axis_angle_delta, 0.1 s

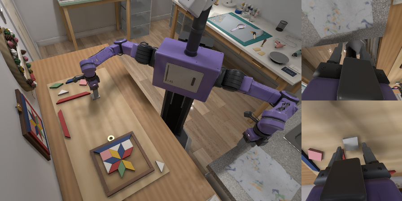R 254 -508 57, 1 0 -100, 59 81 1, 62. L 330 389 187, 0 0 -100, 53 -85 0, 55. Base. Camera 863 53 934, -61 -18 -77, -36 93 7

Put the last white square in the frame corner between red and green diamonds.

right position: 0.0 0.0 -0.4; rotation: -0.78 0.59 -0.18 0.2
left position: 0.0 0.0 0.0
base: 0.0 0.0 0.0
